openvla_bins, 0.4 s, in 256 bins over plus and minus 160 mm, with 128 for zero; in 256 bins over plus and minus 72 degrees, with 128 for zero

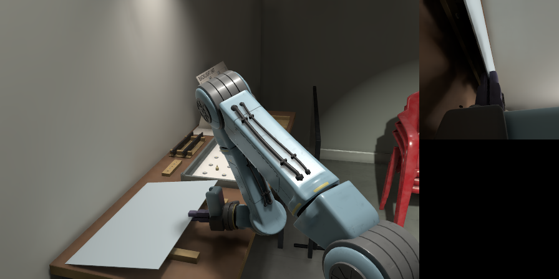R -41 201 998, -93 6 37, -18 -93 -31, 1. Base. Camera 583, -3 -94 -35

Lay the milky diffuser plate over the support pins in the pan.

134 118 122 131 124 137 0 128 128 128
